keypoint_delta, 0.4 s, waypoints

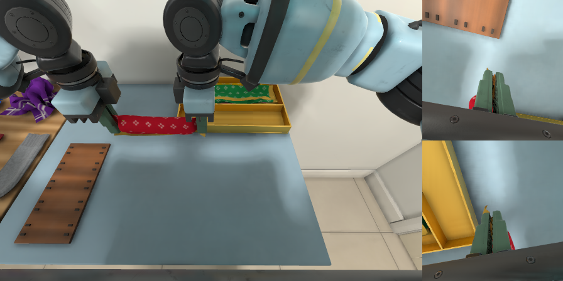R -20 297 253, -1 100 -1, 0 -1 -100, 3. L -212 296 252, 1 100 1, 0 -1 100, 4. Base. Head 0 54. Camera 372, 0 81 58, 100 0 0

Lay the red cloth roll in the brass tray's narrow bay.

R518498505501500497500500506 L518498507499501495499501504 B500500500 E503496
